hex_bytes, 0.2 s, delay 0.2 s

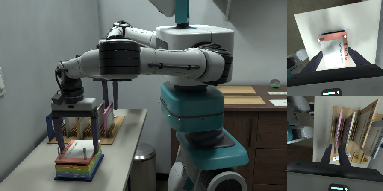R -150 410 1204, 0 100 0, -99 0 10, 26. L -222 436 870, 1 100 0, -99 1 12, 104. Base. Camera 505, -1 29 96, 100 3 0

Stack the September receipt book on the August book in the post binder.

800800800800800800FF38008008008008008000BA800800800
